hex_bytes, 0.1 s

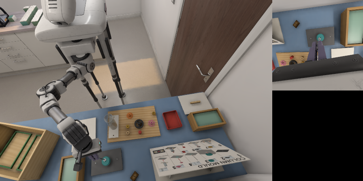R -238 680 60, 8 96 -27, -96 0 -28, 5. Base. Camera 932, -5 83 55, 100 5 0

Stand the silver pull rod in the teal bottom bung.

80480A80F800800800FFF800800800
